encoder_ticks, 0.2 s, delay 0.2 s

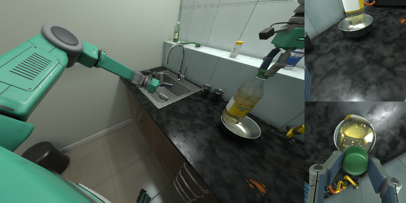R joints 134 2 21 54 -17 -83 99, 637 -208 378, 0 0 -100, 99 11 0, 36. L joints 110 31 33 81 43 -52 -129, 606 138 198, 10 -96 -26, -99 -11 1, 116. Torso joints 375. Base. Camera 125 36 538, 70 31 -65, 41 -91 0
3575,2076,2290,2661,1859,1105,3179,36,3299,2396,2427,2975,2539,1454,581,116,375,0,0,2048

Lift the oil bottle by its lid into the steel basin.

3542,2124,2290,2602,1820,1075,3129,26,3298,2397,2427,2976,2539,1454,579,116,376,0,0,2048
